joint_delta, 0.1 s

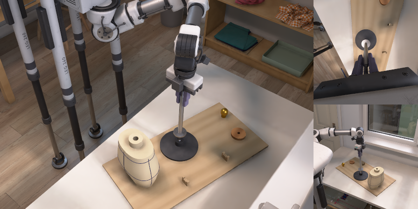R joints -44 114 82 104 65 92 -152, 696 -104 248, 0 -1 -100, 100 0 0, 15. Torso joints 616. Base. Camera 1187 -836 1121, -45 54 -71, 77 64 0

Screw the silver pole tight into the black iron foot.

R500499500499500501505496 B500500500
